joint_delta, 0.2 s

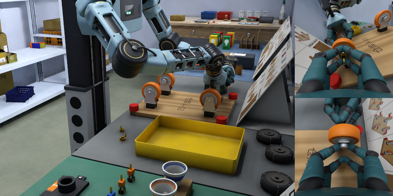R joints 43 25 -63 87 75 -59 45, 465 40 918, 1 64 -77, 100 -1 1, 15, tips 18 -15 130, 19 16 130, -19 5 130, -19 -4 130. L joints 17 16 -5 61 100 -93 -34, 465 117 932, -2 -99 -11, -93 6 -37, 0, tips 18 4 130, 19 -7 130, -19 -6 130, -19 8 131. Torso joints 802. Base. Camera 658 -1171 1316, -35 87 -34, 93 37 -1

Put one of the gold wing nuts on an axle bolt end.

R501496499498499499503485t501528484i500458470m500462466r500538465 L497499506507496497396500t500492496i500514493m500515493r500485492 B500500500
